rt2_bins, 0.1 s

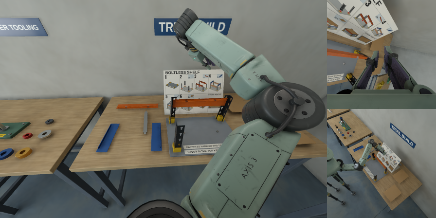R 801 -281 346, 38 -67 -64, 32 -56 77, 14. Base. Head -4 38. Camera 243 -6 507, 79 -6 -61, -7 -100 0

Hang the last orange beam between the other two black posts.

0 128 128 128 128 128 128 225 135 143 128 128 128
